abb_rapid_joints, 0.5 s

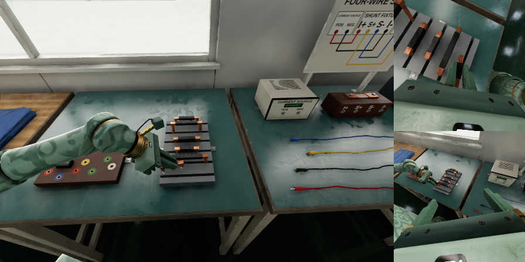R joints 75 76 -15 139 -97 89 -13, 365 -212 415, 55 60 -58, 79 -61 11, 110. L joints 34 60 -39 130 -132 72 -27, 421 176 84, 30 -54 -79, -87 -49 0, 14. Torso joints 300. Base. Camera 159 22 518, 68 20 -71, 28 -96 0
T_ROB_R: MoveAbsJ [75.0,75.9,-15.2,138.8,-97.0,89.5,-13.5], vmax, fine, tool0;
T_ROB_R: g_MoveTo 110.0;
T_ROB_L: MoveAbsJ [33.7,60.4,-38.8,130.0,-132.5,72.4,-27.5], vmax, fine, tool0;
T_ROB_L: g_MoveTo 14.4;
Set_torso [300.2];
Set_base [0.0,0.0,0.0];

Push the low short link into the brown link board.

T_ROB_R: MoveAbsJ [74.8,76.0,-15.2,138.8,-97.0,89.4,-13.6], vmax, fine, tool0;
T_ROB_L: MoveAbsJ [5.4,93.0,-23.2,133.0,-120.7,35.4,-1.8], vmax, fine, tool0;
T_ROB_L: g_MoveTo 0.0;
Set_base [0.0,0.1,0.0];
